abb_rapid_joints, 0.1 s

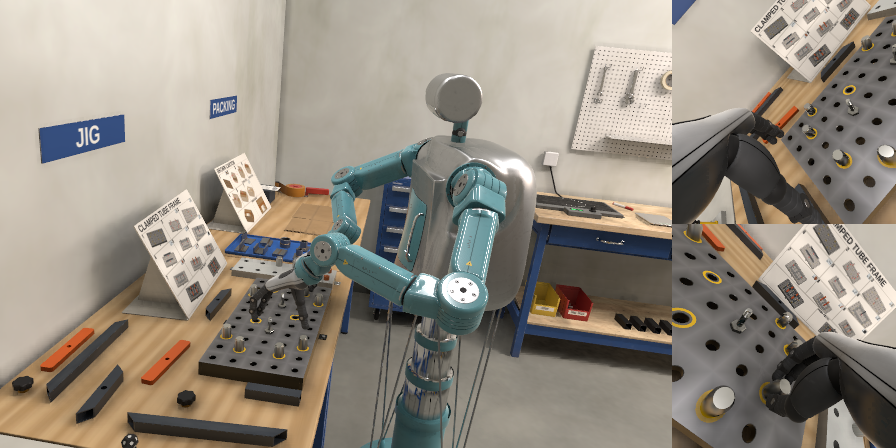R joints 64 28 -104 112 19 -86 107, 400 -97 63, 0 -1 -100, 99 -17 0, 17, tips 15 31 124, 24 62 125, 7 62 125. L joints 24 56 -26 113 51 -65 16, 462 300 168, 0 0 -100, -94 34 0, 96, tips 15 12 123, 21 -106 124, 4 -106 125. Torso joints 430. Base. Camera 442 1331 733, -8 -95 -30, -99 5 10
T_ROB_R: MoveAbsJ [64.3,28.3,-104.1,112.4,19.0,-86.3,107.0], vmax, fine, tool0;
T_ROB_R: g_MoveTo 16.5;
T_ROB_R: Set_thumb [15.1,30.5,123.8];
T_ROB_R: Set_index [23.9,61.7,124.7];
T_ROB_R: Set_middle [6.7,62.5,124.9];
T_ROB_L: MoveAbsJ [24.1,56.4,-26.1,113.3,51.1,-64.9,15.7], vmax, fine, tool0;
T_ROB_L: g_MoveTo 96.0;
T_ROB_L: Set_thumb [15.2,12.0,123.1];
T_ROB_L: Set_index [21.2,-105.6,124.2];
T_ROB_L: Set_middle [4.1,-106.2,125.3];
Set_torso [429.5];
Set_base [0.0,0.0,0.0];

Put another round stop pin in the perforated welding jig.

T_ROB_R: MoveAbsJ [63.9,28.1,-104.3,111.8,18.5,-85.9,107.1], vmax, fine, tool0;
T_ROB_R: g_MoveTo 1.7;
T_ROB_R: Set_thumb [16.5,41.0,121.0];
T_ROB_R: Set_index [22.8,56.5,123.4];
T_ROB_R: Set_middle [6.3,57.4,122.9];
